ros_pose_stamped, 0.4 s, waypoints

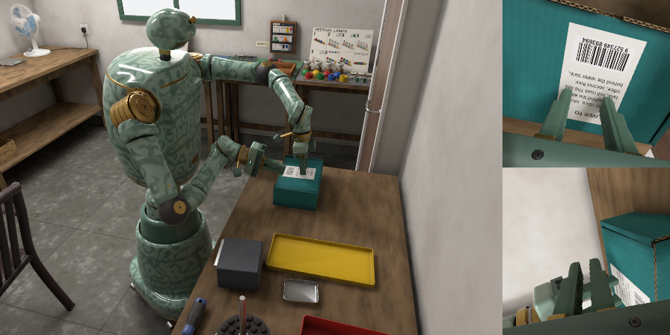R 510 -98 140, 97 -1 -24, -24 -1 -97, 10. L 577 -7 96, 13 -1 -99, 1 100 -1, 34. Base. Camera 664 -1121 794, -21 82 -53, 97 24 0
right_pose: {position: {x: 0.5102, y: -0.0983, z: 0.1403}, orientation: {x: -0.558, y: 0.556, z: -0.441, w: 0.430}}
right_gripper: {position: 0.0100}
left_pose: {position: {x: 0.5775, y: -0.0075, z: 0.0960}, orientation: {x: 0.003, y: 0.998, z: -0.003, w: 0.066}}
left_gripper: {position: 0.0336}
base: {forward: 0.0000, left: 0.0000, turn_left: 0.000}

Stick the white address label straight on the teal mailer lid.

right_pose: {position: {x: 0.5543, y: -0.1675, z: 0.1649}, orientation: {x: -0.561, y: 0.559, z: -0.438, w: 0.425}}
left_pose: {position: {x: 0.5663, y: -0.0065, z: 0.0816}, orientation: {x: 0.003, y: 0.998, z: -0.004, w: 0.063}}
base: {forward: -0.0001, left: 0.0001, turn_left: 0.000}
